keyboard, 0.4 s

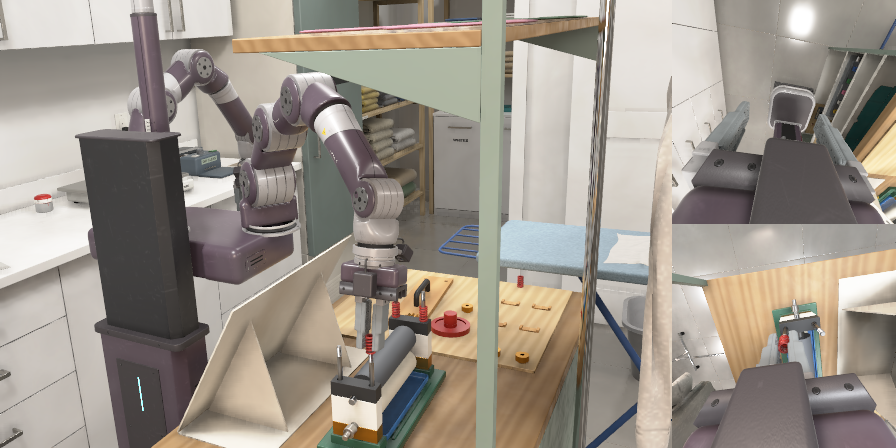R 32 481 964, -9 98 -18, -90 0 43, 16. L -263 515 1925, 0 100 0, 88 0 -48, 94. Base. Camera 693, -1 28 96, 100 5 0

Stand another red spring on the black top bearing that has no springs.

R> f4 x16
